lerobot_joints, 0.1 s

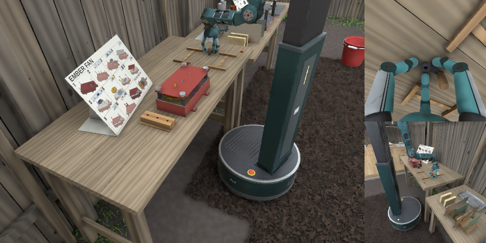R joints -10 7 80 -40 -80 -97, 433 -9 835, 0 0 -100, -37 93 0, 38, tips 0 -27 153, 23 14 152, -23 14 152. Torso joints 818. Base. Camera -592 1151 1543, 59 -50 -64, -68 -73 -6
{"j1.pos": -10.0, "j2.pos": 6.5, "j3.pos": 79.9, "j4.pos": -39.9, "j5.pos": -79.8, "j6.pos": -96.9, "grip.pos": 26, "thumb_x.pos": 0.0, "thumb_y.pos": -27.4, "thumb_z.pos": 152.6, "index_x.pos": 23.5, "index_y.pos": 13.5, "index_z.pos": 152.5, "middle_x.pos": -23.4, "middle_y.pos": 13.5, "middle_z.pos": 152.3, "t1.pos": 817.8, "forward.pos": 0.0, "left.pos": 0.0, "turn_left.pos": 0.0}

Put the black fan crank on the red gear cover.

{"j1.pos": -9.9, "j2.pos": 6.5, "j3.pos": 79.9, "j4.pos": -39.9, "j5.pos": -79.8, "j6.pos": -96.8, "grip.pos": 21, "thumb_x.pos": 0.0, "thumb_y.pos": -22.4, "thumb_z.pos": 152.6, "index_x.pos": 19.5, "index_y.pos": 10.5, "index_z.pos": 152.5, "middle_x.pos": -19.4, "middle_y.pos": 11.5, "middle_z.pos": 152.3, "t1.pos": 817.7, "forward.pos": 0.1, "left.pos": 0.0, "turn_left.pos": 0.0}
